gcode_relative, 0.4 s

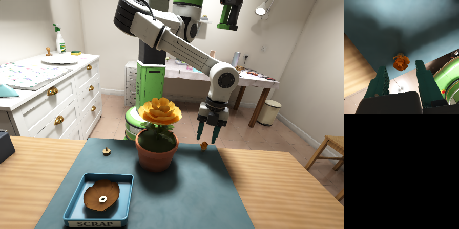R 776 -93 73, 0 0 -100, -64 -77 0, 42. Camera 1136 -459 410, -76 44 -47, 43 89 14

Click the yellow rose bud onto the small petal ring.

G91 G1 X1.1 Y-0.9 Z-17.7
